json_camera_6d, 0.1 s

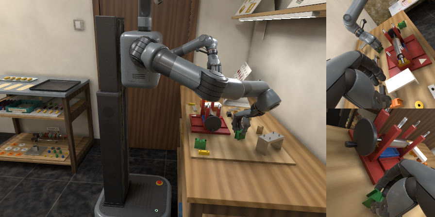R 377 112 1054, -4 93 37, -52 -34 78, 19, tips 17 28 123, 25 63 125, 6 63 125, -14 62 121. L 302 -202 1343, -4 93 37, -21 -37 90, 30, tips 17 -23 123, 26 -70 125, 6 -70 125, -15 -70 121. Base. Camera 1283, 4 -93 -37
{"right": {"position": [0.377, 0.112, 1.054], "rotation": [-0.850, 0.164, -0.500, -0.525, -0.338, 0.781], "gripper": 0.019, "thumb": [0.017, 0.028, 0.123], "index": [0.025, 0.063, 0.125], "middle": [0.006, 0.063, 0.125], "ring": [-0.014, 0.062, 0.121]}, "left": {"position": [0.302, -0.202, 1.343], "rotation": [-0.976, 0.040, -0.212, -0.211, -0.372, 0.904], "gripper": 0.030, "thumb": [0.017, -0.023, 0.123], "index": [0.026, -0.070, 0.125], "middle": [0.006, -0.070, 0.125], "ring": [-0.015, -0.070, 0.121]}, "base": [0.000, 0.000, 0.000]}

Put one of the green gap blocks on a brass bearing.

{"right": {"position": [0.376, 0.110, 1.053], "rotation": [-0.850, 0.164, -0.500, -0.525, -0.338, 0.781], "gripper": 0.003, "thumb": [0.018, 0.043, 0.119], "index": [0.024, 0.054, 0.122], "middle": [0.006, 0.059, 0.123], "ring": [-0.014, 0.059, 0.120]}, "left": {"position": [0.302, -0.202, 1.343], "rotation": [-0.976, 0.040, -0.212, -0.211, -0.372, 0.904], "gripper": 0.030, "thumb": [0.017, -0.024, 0.124], "index": [0.025, -0.070, 0.125], "middle": [0.006, -0.070, 0.125], "ring": [-0.014, -0.070, 0.121]}, "base": [0.000, 0.000, 0.000]}
